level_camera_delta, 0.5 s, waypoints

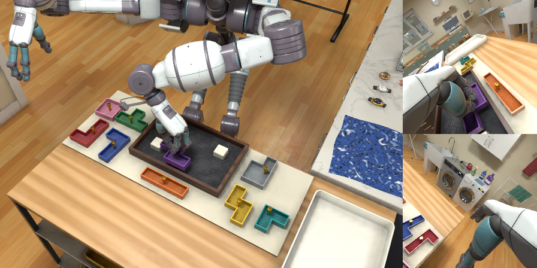R -515 776 962, 0 100 0, -27 0 -96, 119, tips 21 -14 152, 30 130 154, 6 130 155. L -78 995 797, 2 100 -3, -83 3 56, 3, tips 22 -46 153, 34 -67 155, 9 -73 154. Base. Camera 1092, 1 76 65, 100 -2 0

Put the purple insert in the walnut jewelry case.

R500499500t500500500i500500500 L500512500500500500497t500495499i499502499m500504499 B500500500
